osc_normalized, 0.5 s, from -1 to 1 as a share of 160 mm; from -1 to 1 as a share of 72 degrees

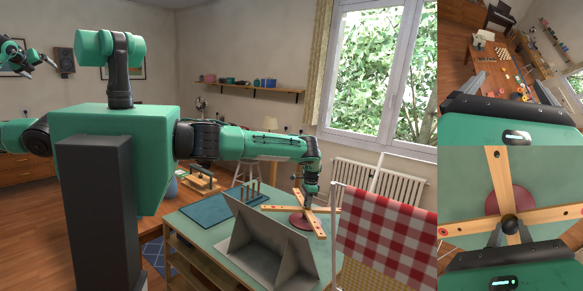R 530 -752 111, 0 0 -100, 100 2 0, 34. L 467 514 746, 90 0 -44, 19 -89 41, 110. Base. Camera -721 -315 786, 96 3 -29, 4 -100 3

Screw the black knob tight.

[-0.003, 0.001, -0.001, 0.000, 0.000, -0.761, 0.56, 0.000, 0.000, 0.000, 0.000, 0.000, 0.000, -1.00, 0.000, 0.000, 0.000]
